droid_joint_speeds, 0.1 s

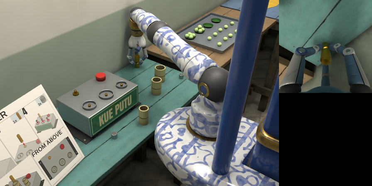R joints 17 78 -43 33 44 78 -53, 637 -305 775, 0 2 -100, 97 23 1, 21, tips 0 -18 147, 16 10 147, -15 9 147. Torso joints 466. Base. Camera -276 788 1573, 52 -63 -57, -77 -63 0

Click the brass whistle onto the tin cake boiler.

[0.00, 0.00, 0.00, 0.00, 0.00, 0.00, 0.00, 0.98, 0.000, 0.030, -0.005, -0.032, -0.018, -0.016, 0.031, -0.012, -0.007, 0.000, 0.000, 0.000, 0.00]
